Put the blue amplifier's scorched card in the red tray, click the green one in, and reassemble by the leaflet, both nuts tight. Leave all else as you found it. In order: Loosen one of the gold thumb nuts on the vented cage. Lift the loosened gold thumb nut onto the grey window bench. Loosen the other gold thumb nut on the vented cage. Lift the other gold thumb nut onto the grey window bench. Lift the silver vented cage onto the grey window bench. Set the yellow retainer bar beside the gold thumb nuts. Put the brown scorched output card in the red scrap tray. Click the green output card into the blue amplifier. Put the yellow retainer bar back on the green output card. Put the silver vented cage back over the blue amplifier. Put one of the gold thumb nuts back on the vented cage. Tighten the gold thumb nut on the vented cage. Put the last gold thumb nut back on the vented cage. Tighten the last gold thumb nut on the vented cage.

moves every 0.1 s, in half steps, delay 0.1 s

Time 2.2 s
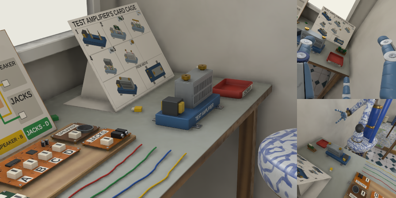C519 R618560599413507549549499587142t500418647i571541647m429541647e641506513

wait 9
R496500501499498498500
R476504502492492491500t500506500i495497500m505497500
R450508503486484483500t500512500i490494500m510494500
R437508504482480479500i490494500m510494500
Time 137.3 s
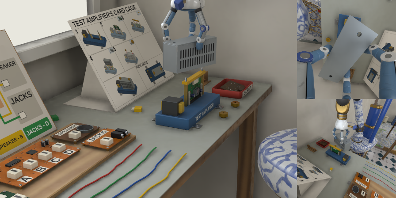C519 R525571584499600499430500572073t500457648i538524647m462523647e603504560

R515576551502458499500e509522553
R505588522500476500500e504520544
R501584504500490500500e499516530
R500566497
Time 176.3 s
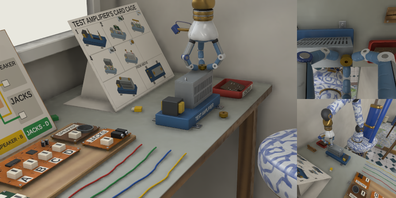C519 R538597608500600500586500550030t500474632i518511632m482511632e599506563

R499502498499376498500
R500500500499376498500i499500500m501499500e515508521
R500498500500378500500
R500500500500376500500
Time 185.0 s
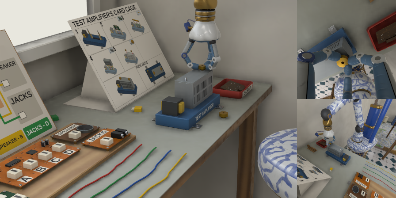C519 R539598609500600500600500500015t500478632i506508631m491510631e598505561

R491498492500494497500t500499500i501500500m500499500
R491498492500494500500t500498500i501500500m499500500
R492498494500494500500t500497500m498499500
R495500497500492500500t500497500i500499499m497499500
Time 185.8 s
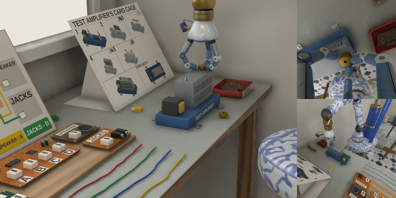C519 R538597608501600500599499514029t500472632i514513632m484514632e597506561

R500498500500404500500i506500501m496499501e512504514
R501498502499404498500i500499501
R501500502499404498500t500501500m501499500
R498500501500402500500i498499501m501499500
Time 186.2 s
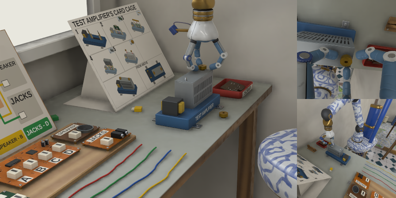C519 R537597608501600500571499571041t500472633i526515632m476515632e599506564

R498500501500402500500
R500498500500410500500
R500498500500444500500
R500500500500478500500
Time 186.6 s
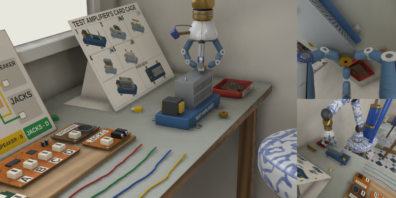C519 R537597609500600500509500600039t500473633i524514633m476514632e601507566

hold
hold
R500498500500502500500t500503500i497498500m502499500
R498498501500504500500t500505500i495497500m504498500
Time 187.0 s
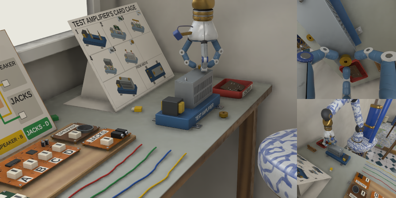C519 R537597609500600501499499600039t500473633i524514633m476514632e601507566

R498500501500506500500
R498500501500506500500t500504500i495497500m504498500
R500500500500504500500t500503500i495497500m504497500
R500500500500504500500t500503500i495497500m504497500
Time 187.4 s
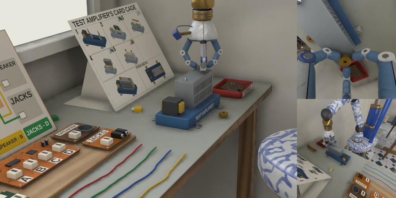C519 R537597609500600500503499600029t500477633i519511633m480512632e601507566

R500500500500506500500t500499499i495497499m504497500
Ri495497499m504498500
R500500500500504500500t500502498i497498498m502499498
R502500499500506500500t500508497i491495494m509495494
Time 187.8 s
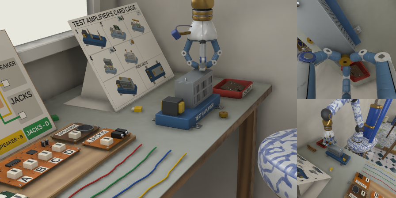C519 R537597609500600500506500600022t500478633i514508633m484509633e601507566

R502500499500512500500t500512494i486492488m514492489
R502498499500520500500t500512493i484491487m516491488e503500503
R502498499500538500500
R502498499500556500500m514490489
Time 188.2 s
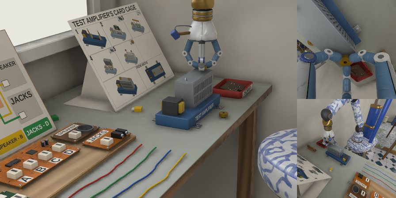C519 R537598609500600500515500599018t500481631i513508632m486509632e601507566

R502496499500564500500m512490490
R502496499501568502500i483493488m511488490
R502496499501568502500
R503496497500564500500i483497489m509484490
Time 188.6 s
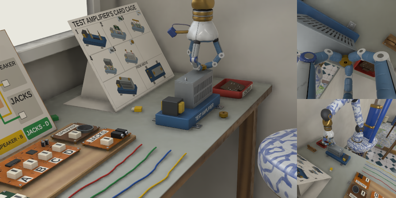C519 R537598609500600500550500587018t500481631i515505631m489513631e600506564

R505496496500550500500
R503496495502534499500i483501490m506481490
R503496495502524499500
R503496495500522500500i482504490m504479490
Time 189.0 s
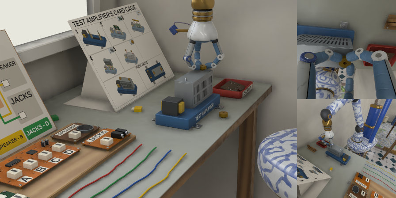C519 R537598609500600500580500560017t500481631i513501631m492515630e598506563

R502498499500496500500
Rt500511494i483505491m503477490
hold
Ri484505491m503476489
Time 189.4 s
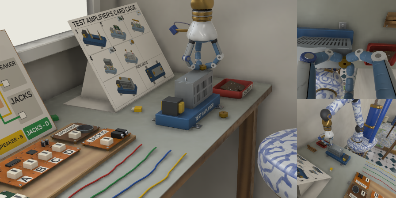C519 R537598609501600500582499557016t500482631i512501631m491515631e598506564

hold
R502498499t500511493i484506491
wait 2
Ri484506491
Rt500508495i488501493m505483492
Rt500503498i496501498m503495498
Rt500499500i501500500m500500501
Rt500499500i501501500m499500500
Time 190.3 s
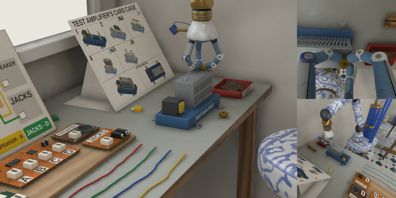C519 R537598609501600500582499557017t500481631i512503631m491515631e598506564

R502500499t500498500i501502500m497500500
Rt500498499i501502499
Rt500494500i505505500m493501500
Rt500492500i510509500m490502500
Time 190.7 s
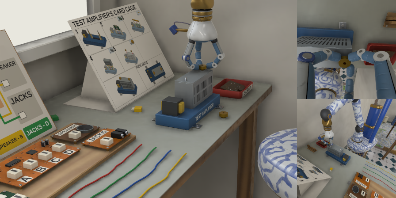C519 R537598609501600500582499557022t500478631i515504631m488517631e598506564

Rt500495501i510509501m489501501
Rt500499501i506506501m492497501
Ri502502501m496496501
hold
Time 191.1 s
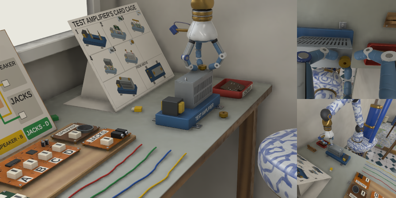C519 R537598609501600500582499557039t500473632i524513632m478516632e598506563

hold
Ri499500500m500499500
R500496500
R502480499
R502462493500494500500
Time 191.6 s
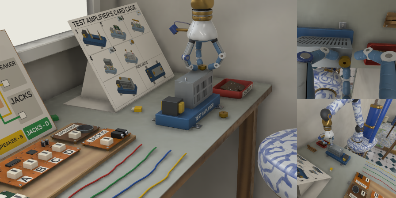C519 R537597609501600500582499557038t500473632i523513632m477514632e598506563

R511450472500462500500
R519450449500428500500
R530468424499404498500
R534490410499392498500
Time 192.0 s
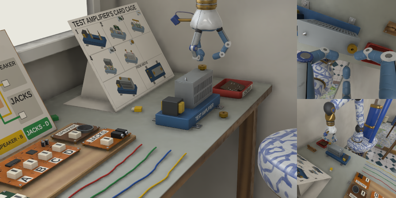C519 R540587602500600501558499581037t500473632i523513632m477513632e601503556

R534514408497388497500
R533534413497390497500
R526562432496388498500
R518582453496390498500
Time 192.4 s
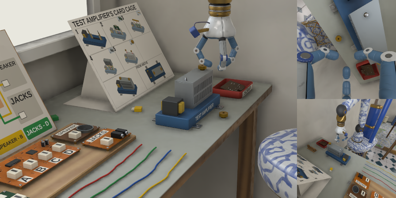C519 R547592584500600501483499599037t500473632i523513632m477513632e606499538

R511592472496396498500
R505586485497406500500
R502568493498424501500
R502546496500448500500
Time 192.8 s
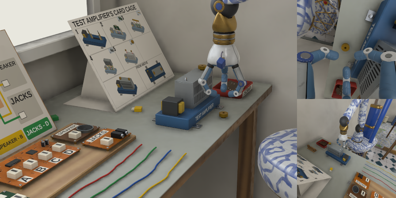C519 R549610579501600499422501562037t500473632i523513632m477513632e605500542

R502524499500472500500
R500508500
hold
hold
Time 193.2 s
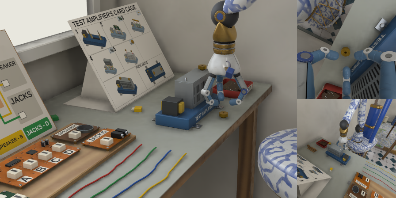C519 R549615578501600499412501547037t500473632i523513632m477513632e603501547

R500516500
R502534499
R500542500e493510538
R502536499501500502500e493510535
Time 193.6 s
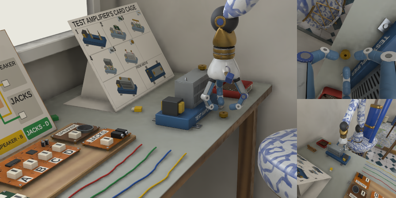C519 R549619578501600499412501548037t500473632i523513632m477513632e602501549

R500528500e494506526
R500518500e493504517
R500510500e495502507
hold
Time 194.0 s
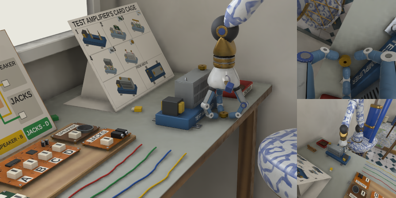C519 R549625578500600500412500548037t500473632i523513632m477513632e601503556

hold
hold
R501500502500498500500t500502500i498499500m502499500
R501500502500496500500t500505500i496498500m504498500
R500500500500494500500
